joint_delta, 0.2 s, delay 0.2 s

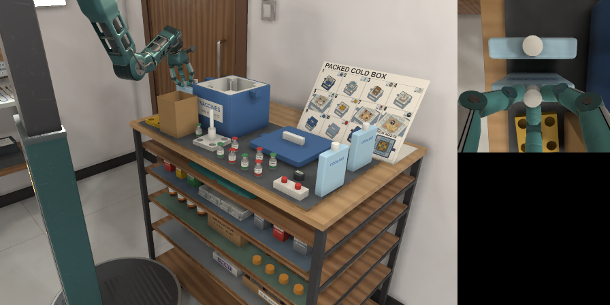R joints -30 18 94 21 -68 136, 506 273 1019, 26 4 -97, -34 -93 -13, 17, tips 0 -20 152, 15 9 153, -12 7 153. Torso joints 845. Base. Camera -208 -1138 1438, 50 75 -44, 83 -56 0

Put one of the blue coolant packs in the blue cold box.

R500521552493431525484t500520490i475485484m521488485 B500500500
